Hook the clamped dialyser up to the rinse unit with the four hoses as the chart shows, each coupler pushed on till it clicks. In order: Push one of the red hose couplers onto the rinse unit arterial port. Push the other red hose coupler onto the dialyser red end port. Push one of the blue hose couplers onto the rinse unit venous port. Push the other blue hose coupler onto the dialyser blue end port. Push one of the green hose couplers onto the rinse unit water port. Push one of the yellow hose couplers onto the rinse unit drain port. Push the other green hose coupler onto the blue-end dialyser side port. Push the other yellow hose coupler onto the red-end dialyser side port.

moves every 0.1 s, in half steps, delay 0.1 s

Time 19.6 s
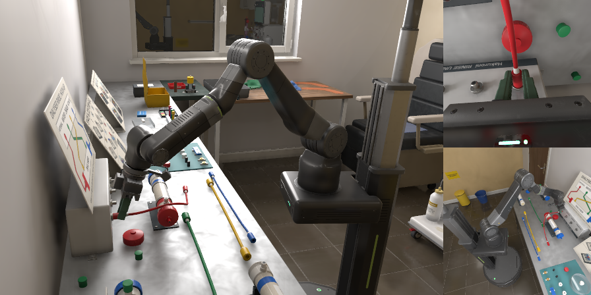C521 R432644488469595491529500404017e521535519

R499502502
R503502503
R505502504
hold
R507502504
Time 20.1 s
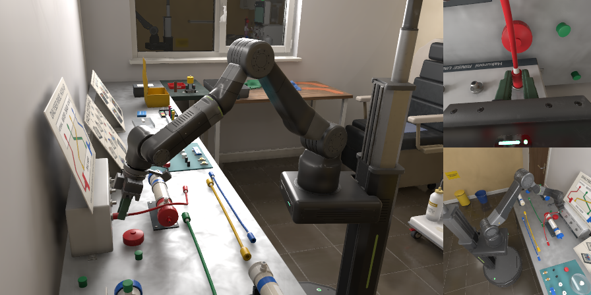C521 R432644488468594491529500404017e521534519

hold
hold
hold
hold
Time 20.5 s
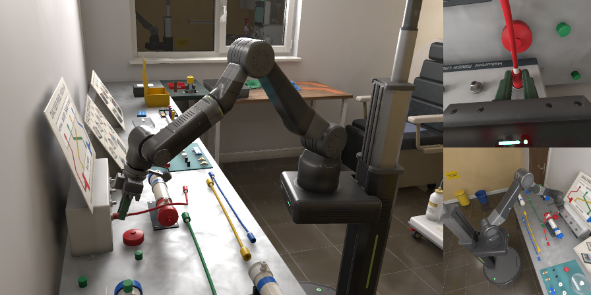C521 R432644488468594491529500404017e521534519

hold
hold
hold
R503502503
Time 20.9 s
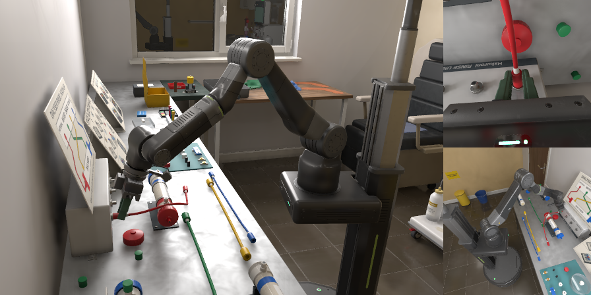C521 R432644488468594491529500404017e521534519

R501502502501500498516
hold
hold
R501502502500500500500
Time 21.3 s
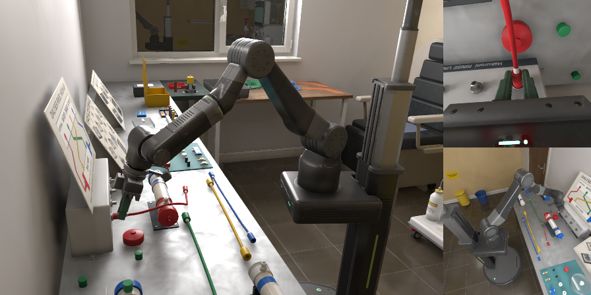C521 R432644488468594491529500404021e521534519

R502496501
R508484502
R515470506
R525456515
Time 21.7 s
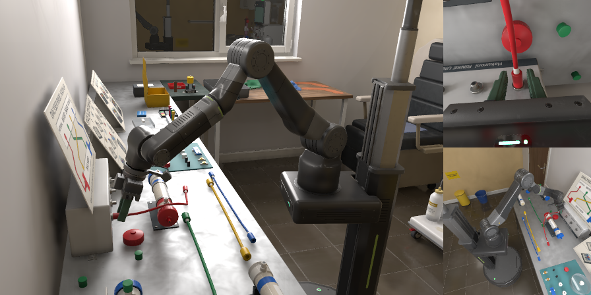C521 R432644488468594491529500404033e522534519

R535448524504498499500
R541454539518488495500
R543466552532478490500
R546476565541472489500
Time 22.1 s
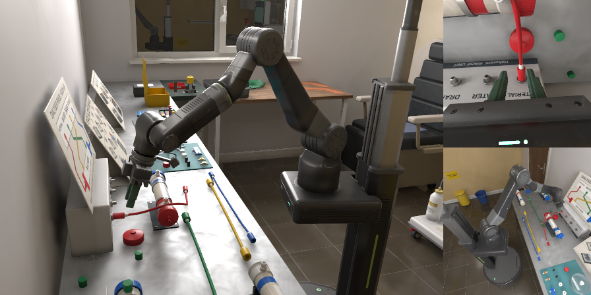C521 R439634492470595495532505405033e528526523

R550480572545470488500
R551484577546470486500
R549486576544470483500
R550494574542468483500
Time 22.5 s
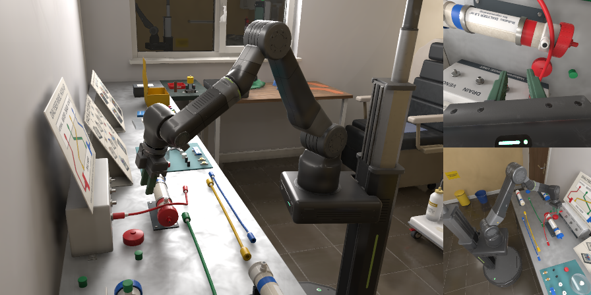C521 R449630507477595519553529420033e533522525

R548500572542468483500
R546508571543468481500
R546514571541468480500
R545524569541468480500
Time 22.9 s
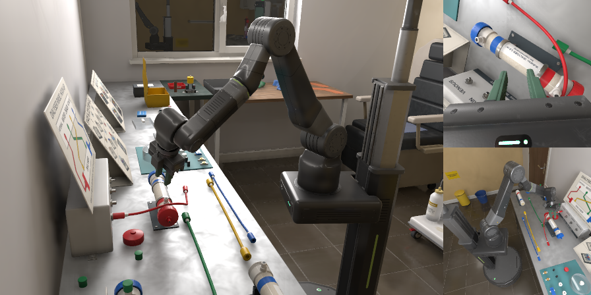C521 R459630522481588543574542447033e535520525

R543528566541466480500
R542534564539466480500
R542536564539468480500
R540538565538468477500
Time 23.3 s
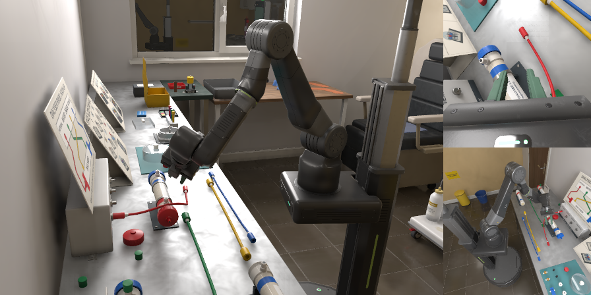C521 R468636536480575563589540480033e533522523

R534538562535468479500
R525542557527474485500
R515546550517484490500
R506542539508494494500
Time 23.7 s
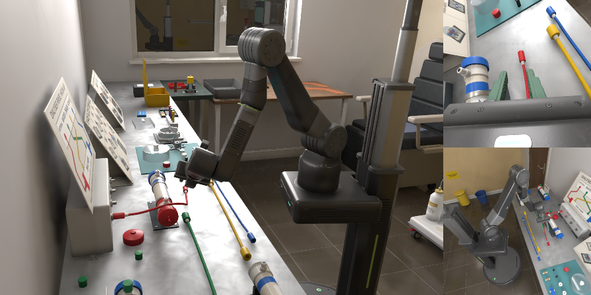C521 R475645549474561575595528509033e527528520

R499532527502498499500
R499516512
hold
hold
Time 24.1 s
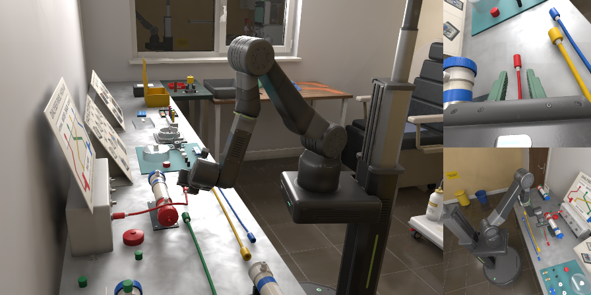C521 R475652555473558577596526514033e521533521

R501498502
hold
R499504510
R495512519498498499500
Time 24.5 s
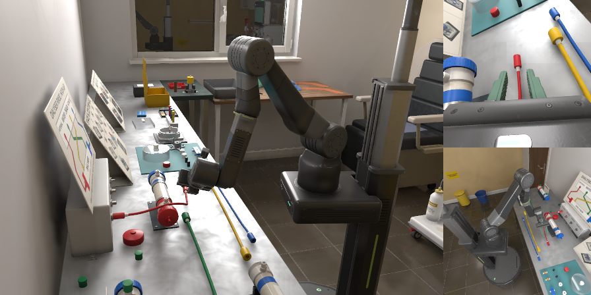C521 R474652555473558577596526514033e521533521

R492518529496496499500
R491518533496496499500
R491518531496498501500
R490518528496498501500
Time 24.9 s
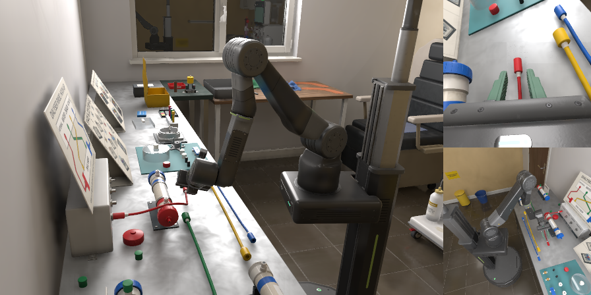C521 R472656561472560575596525515033e517535525

R490520526
R492520529
R493518525
R495512519
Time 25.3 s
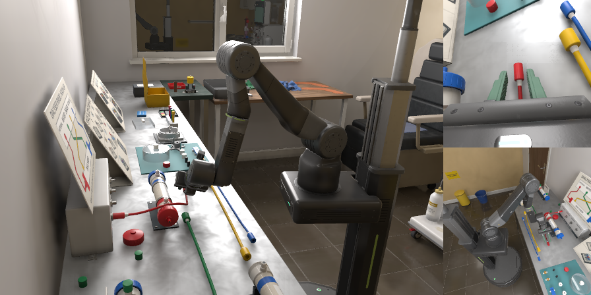C521 R470660566472561574595526515033e513537530

R497506512
hold
R498504506500498500467
hold
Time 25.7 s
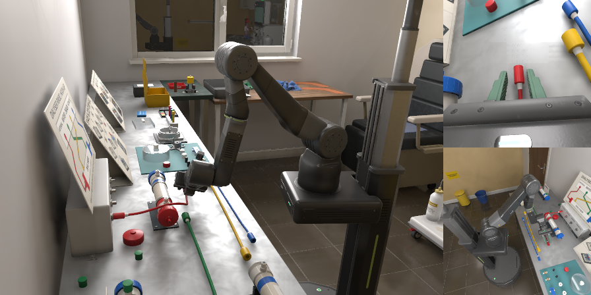C521 R470661568472562574596525515033e511538531

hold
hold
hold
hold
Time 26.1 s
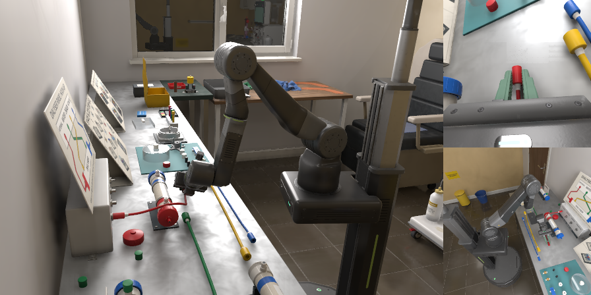C521 R469661568471561573595526516016e511539531

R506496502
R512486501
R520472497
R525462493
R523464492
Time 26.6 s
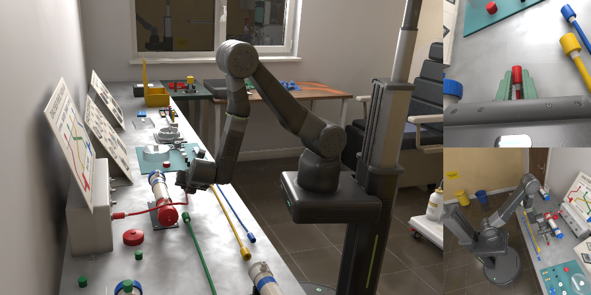C521 R471660568471562573595525516016e513536532

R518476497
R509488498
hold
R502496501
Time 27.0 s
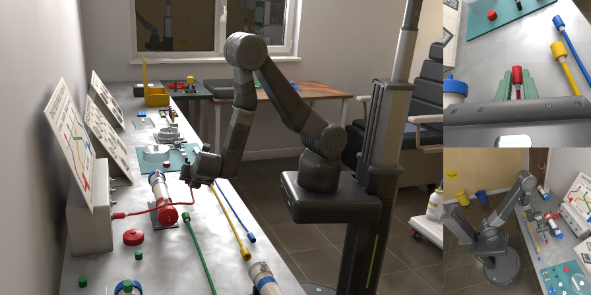C521 R475654567471561573595526516017e518531531

hold
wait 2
R502500501
R504500501
hold
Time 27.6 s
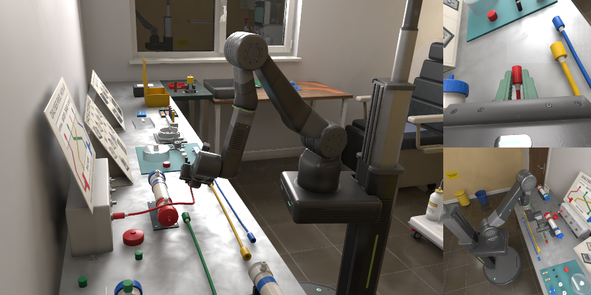C521 R475653567471561573595525516016e518531531

hold
hold
R501492488499500502500
R502482471
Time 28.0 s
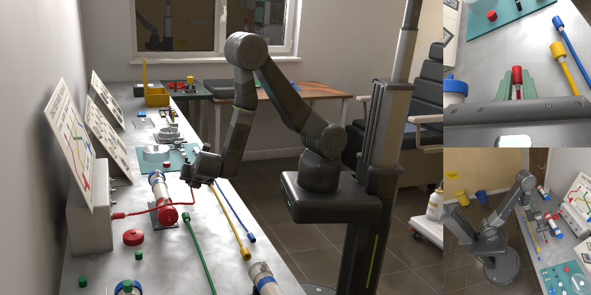C521 R475653566471561573595526516016e518531531

R502466449501498504500
R501456430500498506500
R502446413498496508500
R500442404498496508500
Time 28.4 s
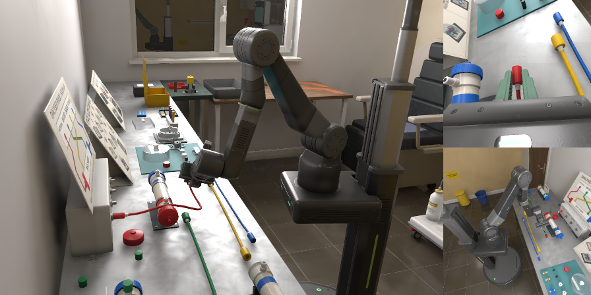C521 R475646554468560573594529517016e525528525

R499442400498496508500
R502446399498496508500
R503454395497496510500
R504462391499496510500
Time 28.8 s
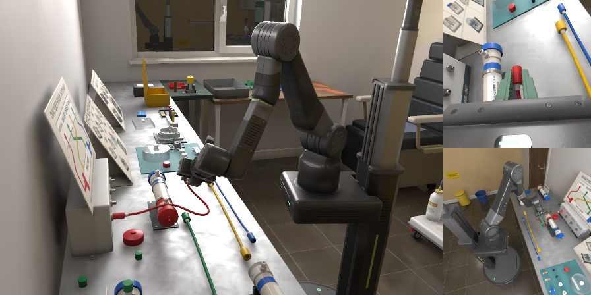C521 R475634532462560571592535520016e537523517

R505474389500496508500
R505484389498496508500
R505494387497496510500
R505504387497496510500
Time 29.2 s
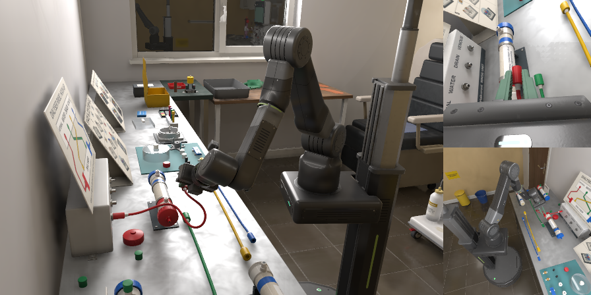C521 R476629508456558569589541522016e544525507

R507512388498496508500
R506518391498496508500
R504524399498496508500
R500528413498496508500
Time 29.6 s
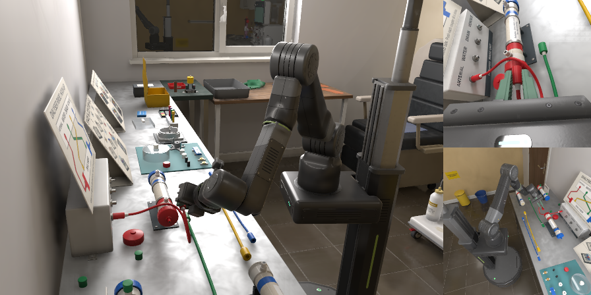C521 R477633483451556567585546524016e547534494

R490534447498496506500
R482540484
R477542516498498501500
R477538529
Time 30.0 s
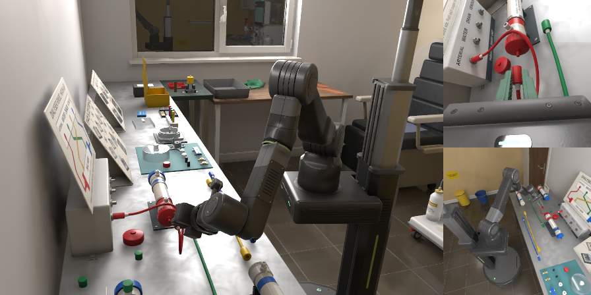C521 R474641474448554566583549525016e546544486

R481530532
R487522525
R493512517
hold
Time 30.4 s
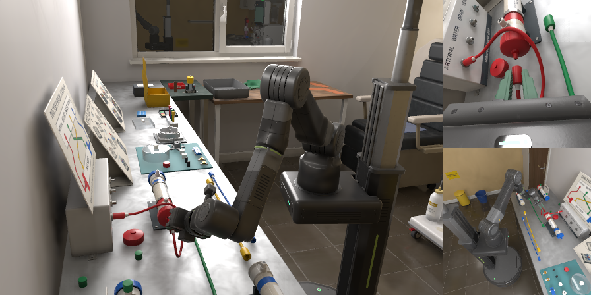C521 R470647479448555565583550525016e541546486

hold
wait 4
R501496502
hold
hold
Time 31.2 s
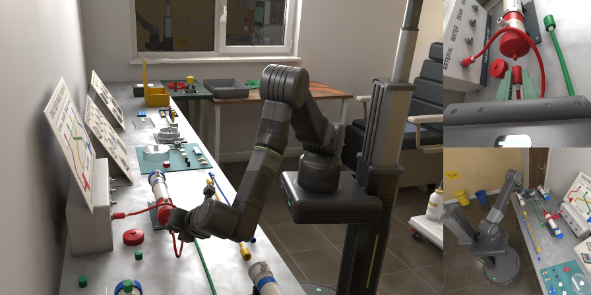C521 R470647480448555565583550525016e541547487

hold
R501498504
R500498508499500502500
R497496512
R498496514
R498498514
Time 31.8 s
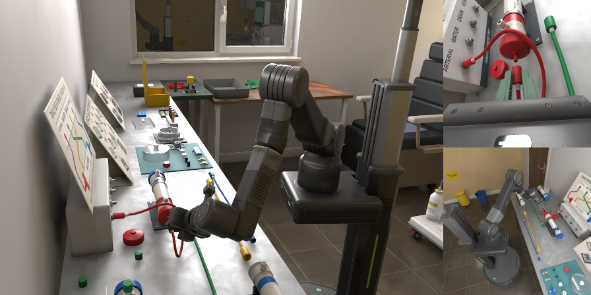C521 R469647481447554565583550525016e540546487

R499498512
R499498512
R499498512
R498498514
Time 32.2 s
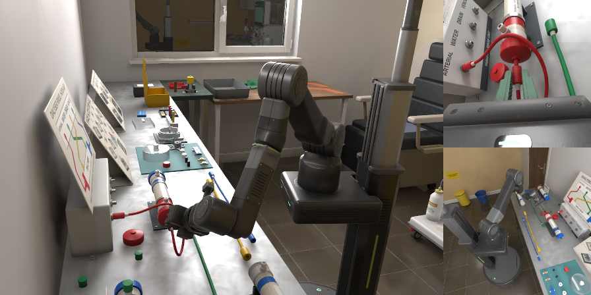C521 R469647483447554565583550525016e540545488

R498498514502500501500
R498500516502502501500
R496500520
R495500524502502501500
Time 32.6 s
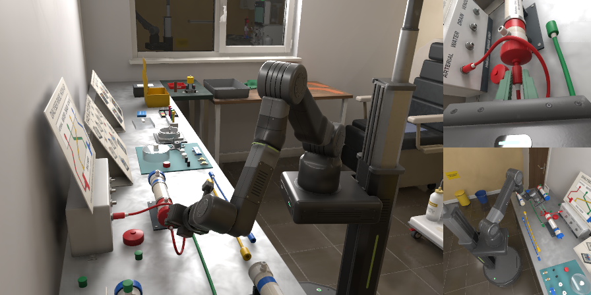C521 R468646484447554565582550526016e539545489

R495500526
R495500526
R494500527504504501500
R493500531
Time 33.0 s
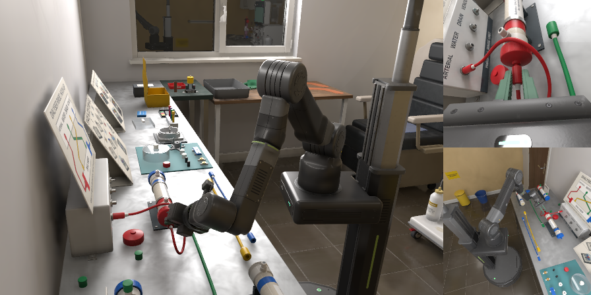C521 R468646485446555564582551526016e539544490

R492500535
R491500537
R490500541508506502500
R490500543
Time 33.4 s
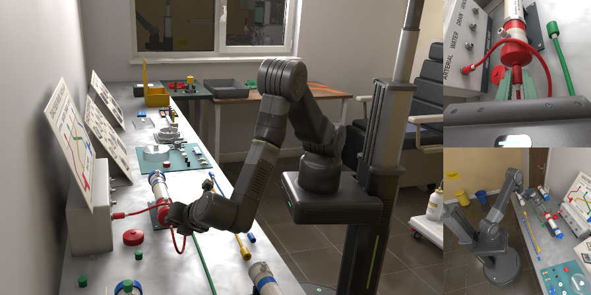C521 R468646486446556563582551526016e539543491

R490500543
R489500545
R501498504500500500500 B500500500
hold
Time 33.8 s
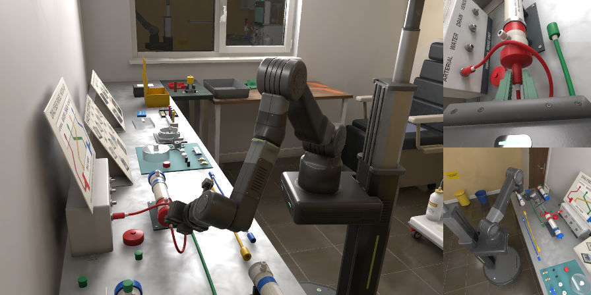C521 R468646487446556563582551526016e539542492

hold
hold
hold
hold
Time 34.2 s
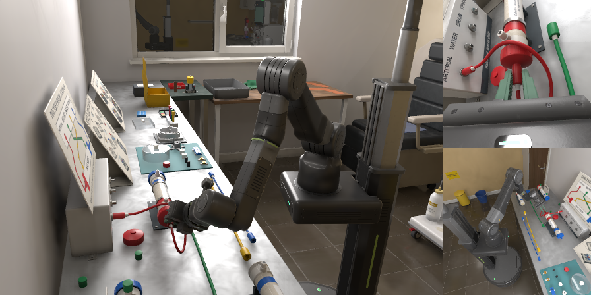C521 R468646487446556563582551525016e539542491

R499498504
R502498501
R502498499
hold
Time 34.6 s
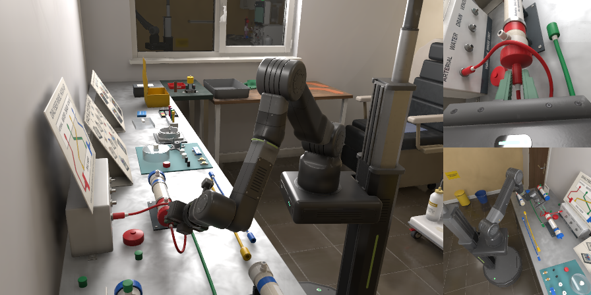C521 R468646487446556563582551525016e539543491

hold
R502498501
R502498501500500500516
hold
R502498501
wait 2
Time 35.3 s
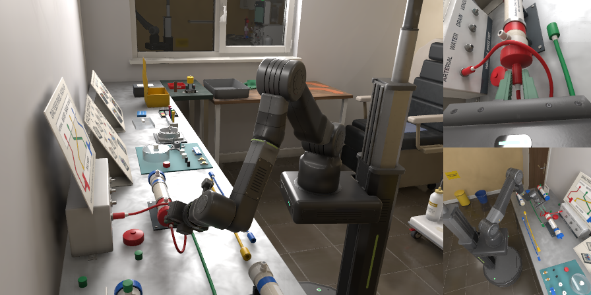C521 R468646487446555563582551526016e539543491

hold
R502498501
R509490492
R520482483499502502506
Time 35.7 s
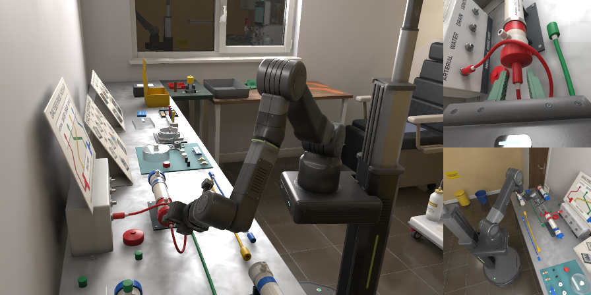C521 R468646486446555563582551526032e539543490

R531472480498504501500
R537468488493510502500
R535474523482524505500
R527486558473538507500
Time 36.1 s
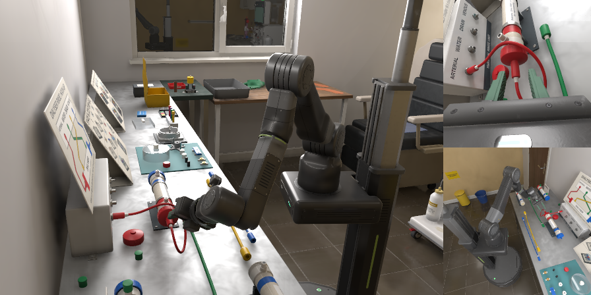C521 R474641483449557564583553519038e544540490

R523494581470544510500
R520498589470546512500
R520498589471548513500
R520496589471550513500
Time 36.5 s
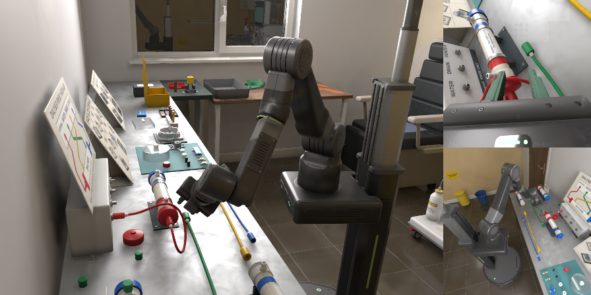C521 R479640500465568564578559480038e543531500

R521496587473550513500
R519496587475548516500
R518496584475548516500
R519496585477550514500
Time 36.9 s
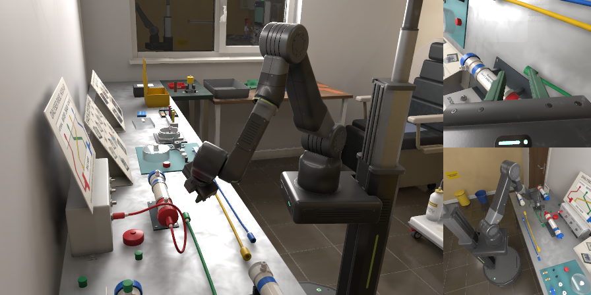C521 R483640518480578560557559443038e542523512

R520496583477552514500
R519496580479550517500
R516496582480550517500
R516496582480550517500
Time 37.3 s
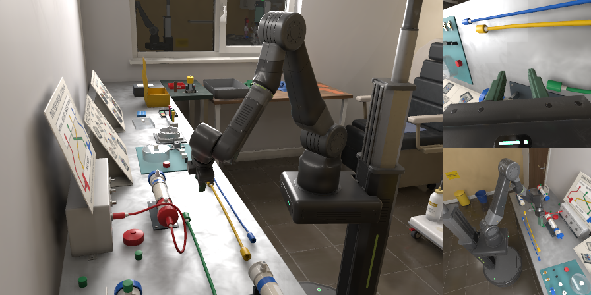C521 R486639535491585551524552418038e542516525

R515496579480552517500
R515496577483552516500
R515496577485552516500
R515496577485552516500
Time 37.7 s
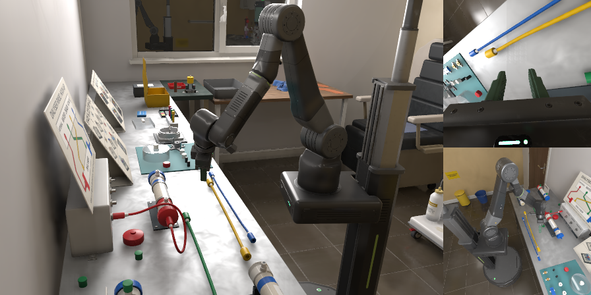C521 R489639552499591541484540410038e543511537

R515494577485552516500
R513494577484552518500
R513496577486552519500
R512496576487552517500
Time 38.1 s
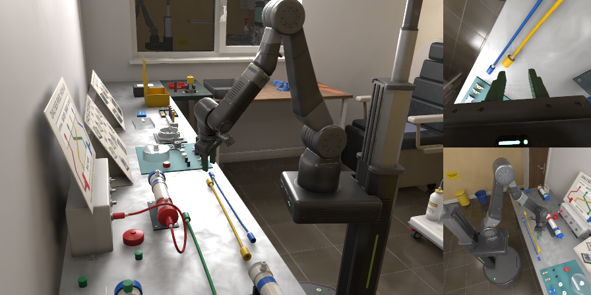C521 R492638569500595530446525420038e545508549

R512496574487552515500
R512494574489552516500
R513498572489554518500
R510504567489552518500
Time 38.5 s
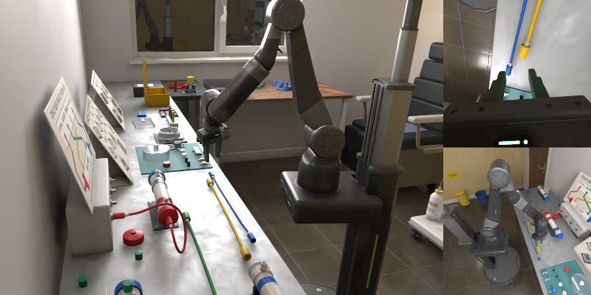C521 R494637585499598521417510445038e548506559

R508520559492540512500
R506536545496528507500
R503542526499514504500
R501534513
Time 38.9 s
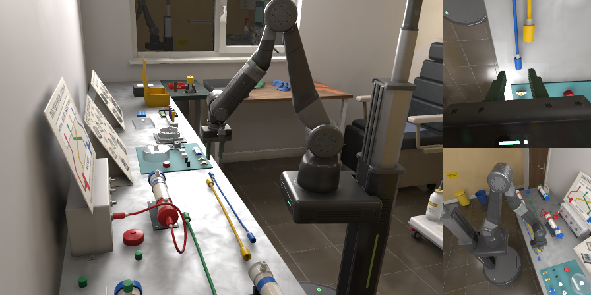C521 R495643596496599516405501470038e545507566

R501520502
hold
hold
hold
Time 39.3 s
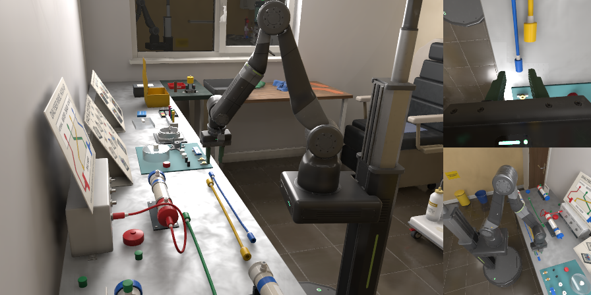C521 R495646597495599516405500470038e540509568

hold
hold
R501498498
hold
R501500498
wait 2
R499512502
R498526506
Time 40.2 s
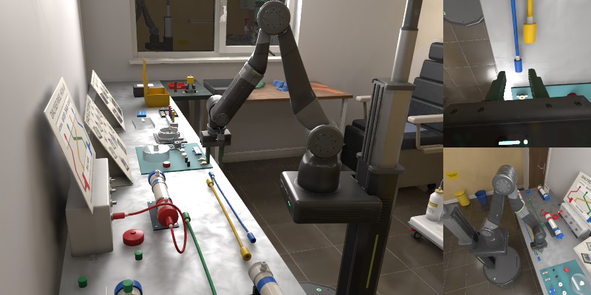C521 R495646597495599517405500470038e540509567

R497542510
R495552511500502500500
R497550510
R498542508
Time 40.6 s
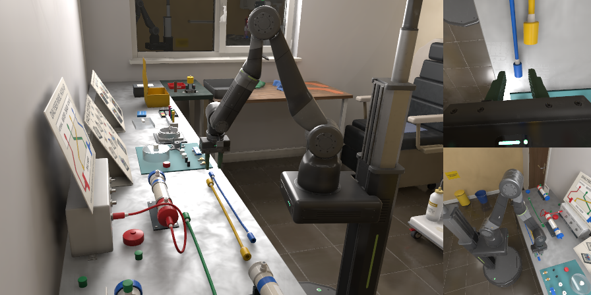C521 R494655598495599516405501470038e532514569

R500534506
R501528504
hold
R502504501
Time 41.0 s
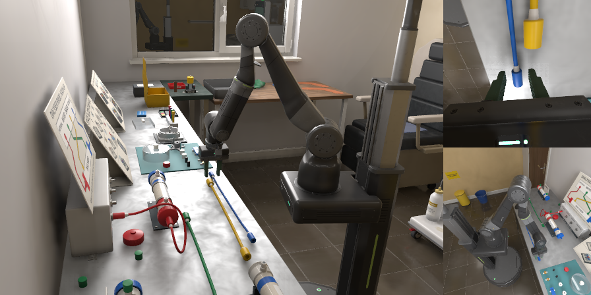C521 R494663600496599516404501471038e524520572

hold
R502498499501500502462
R501498498
R502498499500500500500
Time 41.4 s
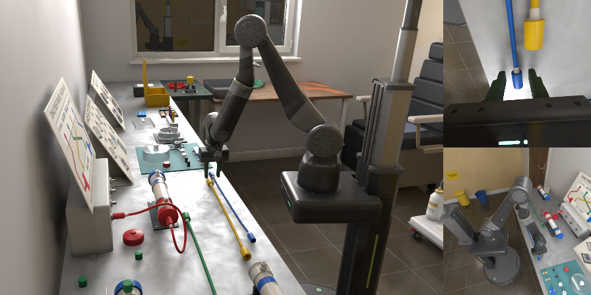C521 R494663600495598517404500471038e524520572

hold
hold
hold
hold
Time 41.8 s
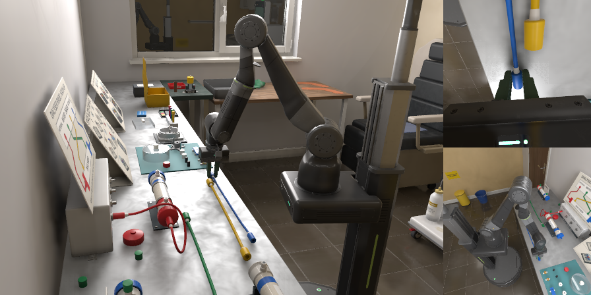C521 R494663600495598517404500471017e524520572

hold
R501494498
R501482496
R504468495
R505456491
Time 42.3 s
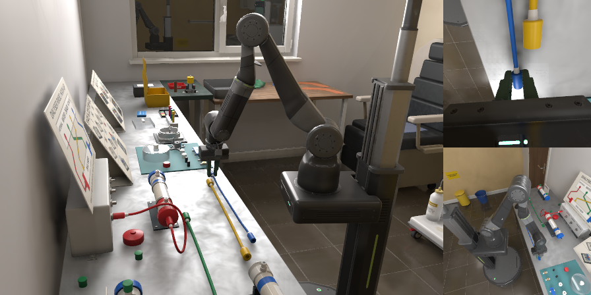C521 R493661599495598517404500471017e525519571

R505458491
R504470495
R502486499
hold
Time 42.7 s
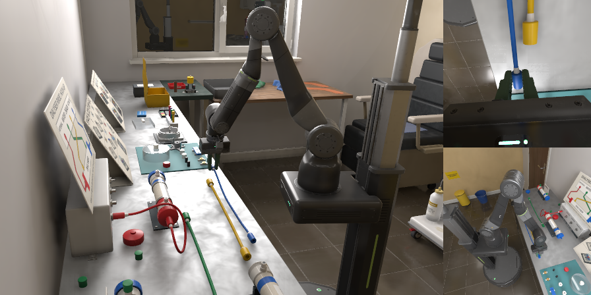C521 R494654598495598517404500471017e533514569

hold
R498486493
R492468485500498500500
R487446473500496500500
R483430466500494500500
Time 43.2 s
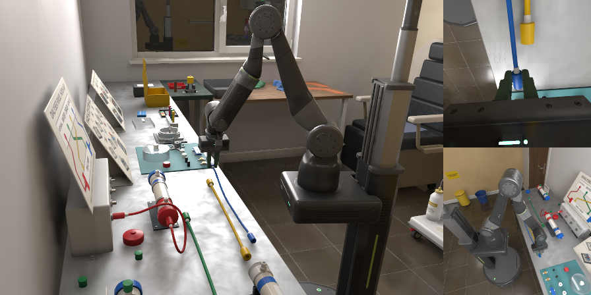C521 R493651597495598517405500470017e535512568

R477414458500494500500
R472406452500494500500
R469404448500494500500
R468406445498494499500
